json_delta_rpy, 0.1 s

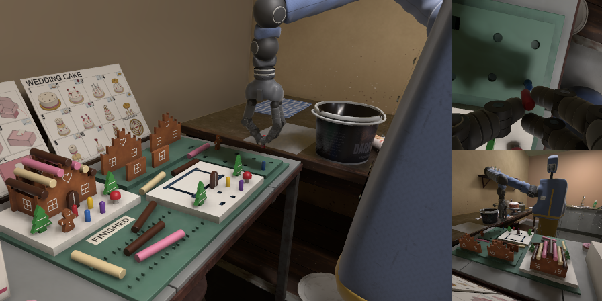R 597 -320 130, -4 -3 -100, -96 -29 5, 0, tips 0 -13 176, 15 13 178, -15 5 176. Camera 13 620 503, 57 -74 -36, -78 -62 4

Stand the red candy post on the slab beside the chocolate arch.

{"arm": {"position": {"x": -0.7, "y": 21.8, "z": -0.7}, "rotation": {"roll": -0.3, "pitch": 0.1, "yaw": 1.3}}}
